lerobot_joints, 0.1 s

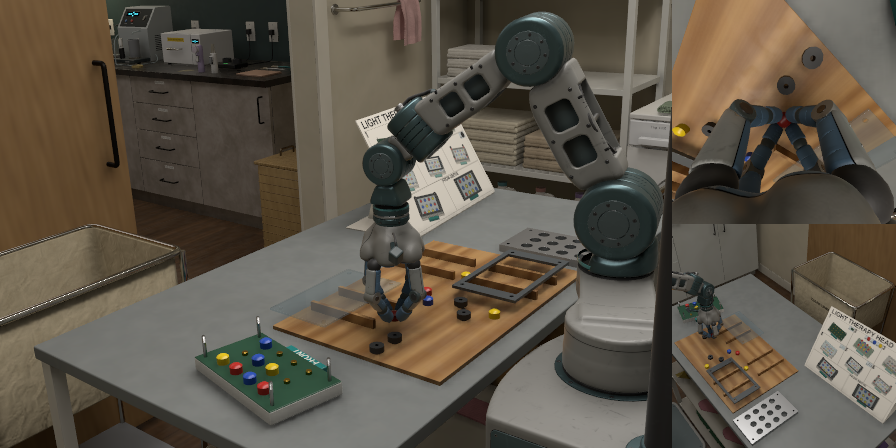R joints 67 -81 21 114 0 45 19, 469 -71 48, 0 0 -100, 99 -10 0, 14, tips 0 -16 156, 17 0 157, 0 16 157, -16 0 157. Torso joints 584. Base. Camera -276 959 634, 61 -73 -32, -78 -63 -5
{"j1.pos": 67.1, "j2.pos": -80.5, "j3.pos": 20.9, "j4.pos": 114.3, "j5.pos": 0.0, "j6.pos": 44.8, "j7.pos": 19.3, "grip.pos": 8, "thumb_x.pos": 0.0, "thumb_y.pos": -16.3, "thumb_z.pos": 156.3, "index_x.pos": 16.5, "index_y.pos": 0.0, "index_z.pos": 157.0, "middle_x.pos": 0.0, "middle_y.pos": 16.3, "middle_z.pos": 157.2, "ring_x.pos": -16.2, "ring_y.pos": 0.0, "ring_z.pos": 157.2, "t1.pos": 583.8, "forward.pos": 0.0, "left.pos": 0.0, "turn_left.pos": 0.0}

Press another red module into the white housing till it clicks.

{"j1.pos": 62.1, "j2.pos": -79.3, "j3.pos": 19.0, "j4.pos": 109.1, "j5.pos": 0.0, "j6.pos": 52.0, "j7.pos": 16.1, "grip.pos": 0, "thumb_x.pos": 0.0, "thumb_y.pos": -4.3, "thumb_z.pos": 149.9, "index_x.pos": -5.7, "index_y.pos": 0.0, "index_z.pos": 144.5, "middle_x.pos": 0.0, "middle_y.pos": -5.0, "middle_z.pos": 144.6, "ring_x.pos": 6.1, "ring_y.pos": 0.0, "ring_z.pos": 144.7, "t1.pos": 583.8, "forward.pos": 0.0, "left.pos": 0.0, "turn_left.pos": 0.0}
